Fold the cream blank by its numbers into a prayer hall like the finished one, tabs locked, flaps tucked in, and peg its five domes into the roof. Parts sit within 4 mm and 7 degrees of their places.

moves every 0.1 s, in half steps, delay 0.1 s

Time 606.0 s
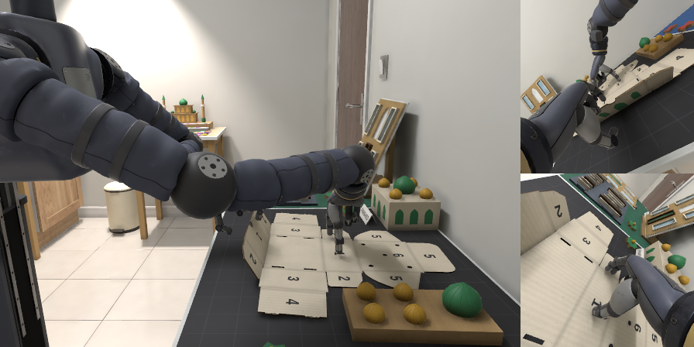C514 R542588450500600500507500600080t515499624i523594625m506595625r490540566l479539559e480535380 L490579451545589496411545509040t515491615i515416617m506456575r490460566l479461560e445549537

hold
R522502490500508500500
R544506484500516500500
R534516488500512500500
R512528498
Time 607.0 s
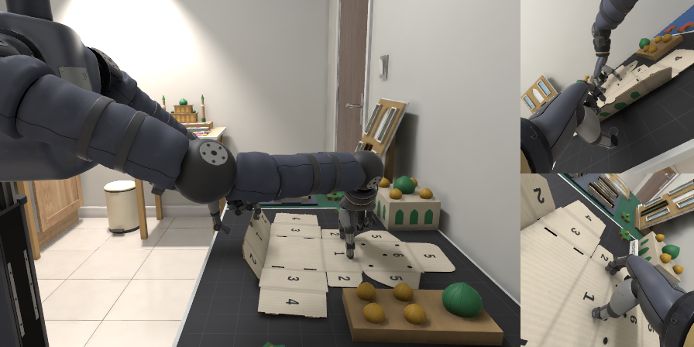C514 R548590448501600501514499599081t515497624i524594625m506591624r490540566l478539559e481532386 L489579451545589496412546509040t515491615i515416617m506456575r490460566l479461560e444549537

hold
Rt501504501i500501501m500506502 L512502502
Rm500507502 L538500506500502502500
Rt501505501i500502500m500508502 L566500510500506502500
Rm500508502 L578498508498506502500e522468512
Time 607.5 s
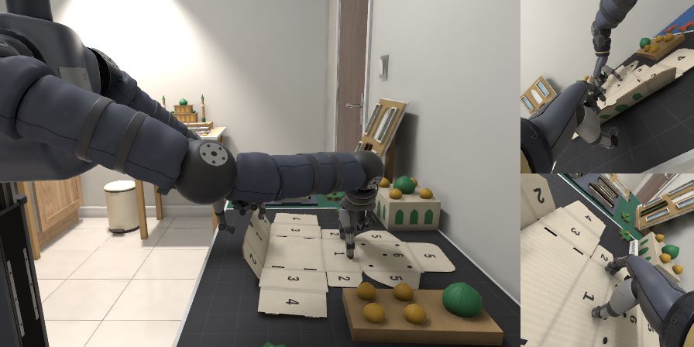C514 R548590448502600501514499599080t515497624i524594626m506592625r490540566l478539559e481532386 L494579452545589496411545510040t515491615i515416617m506456575r490460566l479461560e445548538

Rt501505501m500509502 L576496502500506506500e530468504
L576488496502504514500e538468492
Ri500499500m499510502 L578486492502502522500e546466482
Rt500506501m499511502 L580498492504500528500e550466474
L582516492504500532500e548470468
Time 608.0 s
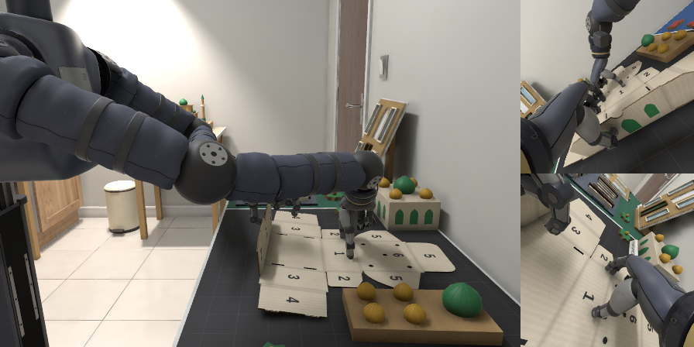C514 R549590448502600501514499599081t515498624i524595625m507592625r490540566l478539559e481532385 L512576451534594495407535514041t515491615i515416617m506456575r490460566l479461560e454539537

Rm499512501 L576538492504500534500
R498546494t501506500 L568556494504500530500t500498500
Rm499512501 L552570496504500524500
Rm499512501 L540576500502500516500t500495500
L530578506502498508500t502492500
